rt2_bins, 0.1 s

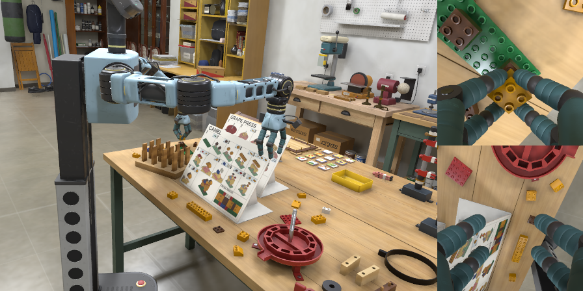R 572 -278 1101, 0 0 -100, -70 -72 0, 46, tips 19 -31 131, 19 31 131, -19 30 131, -19 -30 131. L 348 640 845, 0 -1 -100, -86 51 0, 4, tips 19 10 130, 19 -10 130, -19 -12 130, -19 11 131. Base. Camera 189 -1369 1501, 18 93 -33, 98 -16 7

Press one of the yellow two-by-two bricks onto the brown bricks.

0 128 128 128 128 128 128 150 128 128 128 128 128 128 128 128 128 128 128 128 128 128 127 128 128 128 255 128 128 128 128 128 128 128 128 128 128 128 128 128 128 128
